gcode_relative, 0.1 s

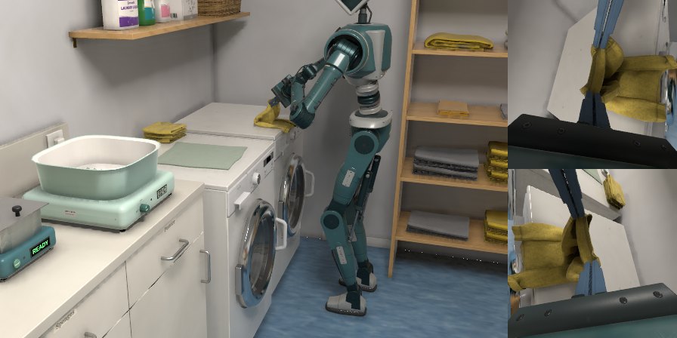R 447 -108 123, 63 53 -57, 65 4 75, 2. L 434 4 120, 70 -43 -57, -65 -4 -76, 2. Base. Camera -423 2534 703, 33 -89 -32, -94 -35 0

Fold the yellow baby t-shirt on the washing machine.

T1 G91 G1 X-7.0 Y-0.7 Z-4.9 A-0.8 B-1.8 C0.7 S1.6
T2 G91 G1 X-6.8 Y-0.1 Z-5.2 A1.0 B-1.7 C-0.9 S1.5
